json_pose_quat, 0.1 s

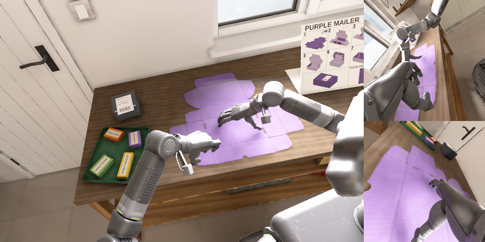R 543 -56 5, 0 -1 -100, 55 84 -1, 96, tips 15 -36 106, 21 130 107, 4 130 108, -13 131 105, -31 125 83. L 422 143 94, 3 -15 -99, -18 97 -15, 29, tips 16 -16 107, 16 -77 108, 6 -44 75, -10 -40 66, -22 -39 60. Base. Camera 37 274 770, 65 -12 -75, -33 -93 -14
{"right": {"position": [0.543, -0.056, 0.005], "rotation": [0.000, -0.287, -0.958, 0.003], "gripper": 0.096, "thumb": [0.015, -0.036, 0.106], "index": [0.021, 0.130, 0.107], "middle": [0.004, 0.130, 0.108], "ring": [-0.013, 0.131, 0.105], "little": [-0.031, 0.125, 0.083]}, "left": {"position": [0.422, 0.143, 0.094], "rotation": [0.009, -0.093, 0.993, -0.077], "gripper": 0.029, "thumb": [0.016, -0.016, 0.107], "index": [0.016, -0.077, 0.108], "middle": [0.006, -0.044, 0.075], "ring": [-0.010, -0.040, 0.066], "little": [-0.022, -0.039, 0.060]}, "base": [0.000, 0.000, 0.000]}

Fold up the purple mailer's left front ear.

{"right": {"position": [0.543, -0.055, 0.003], "middle": [0.004, 0.130, 0.109], "little": [-0.031, 0.126, 0.084]}, "left": {"position": [0.422, 0.143, 0.095], "rotation": [0.009, -0.094, 0.993, -0.077], "thumb": [0.016, -0.016, 0.106], "index": [0.016, -0.078, 0.107], "middle": [0.007, -0.044, 0.074], "little": [-0.021, -0.039, 0.060]}}
